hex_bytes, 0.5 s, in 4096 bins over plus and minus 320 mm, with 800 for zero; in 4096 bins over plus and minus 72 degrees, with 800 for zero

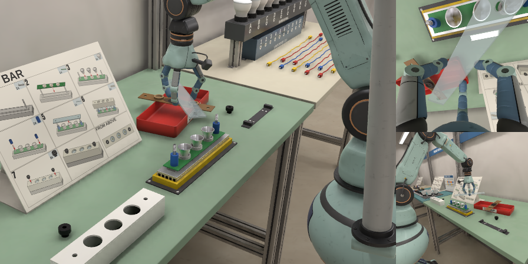R -26 500 1212, -1 100 2, -95 0 -33, 54, tips 0 -39 147, 28 18 145, -27 18 146. Base. Camera 647, 2 45 89, 100 -5 0

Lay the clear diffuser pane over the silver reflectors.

A487A18B57FA808CFCB868008008008087FC8047F97FA802800800800
